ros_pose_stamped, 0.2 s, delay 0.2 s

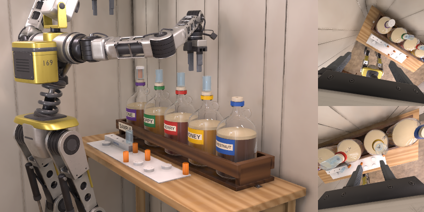R 398 -462 421, 1 -1 -100, -36 -93 0, 51. L 427 123 671, 0 0 -100, 0 -100 0, 110. Base. Camera -1051 -1481 589, 75 63 -18, 64 -77 -1
right_pose: {position: {x: 0.3983, y: -0.4624, z: 0.4208}, orientation: {x: 0.983, y: -0.184, z: 0.005, w: 0.002}}
right_gripper: {position: 0.0507}
left_pose: {position: {x: 0.4272, y: 0.1226, z: 0.6706}, orientation: {x: -1.000, y: 0.000, z: 0.002, w: 0.002}}
left_gripper: {position: 0.1100}
base: {forward: 0.0000, left: 0.0000, turn_left: 0.000}

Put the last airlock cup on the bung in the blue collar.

right_pose: {position: {x: 0.3789, y: -0.3690, z: 0.3854}, orientation: {x: 0.993, y: -0.120, z: 0.015, w: 0.001}}
base: {forward: -0.0002, left: -0.0001, turn_left: 0.000}
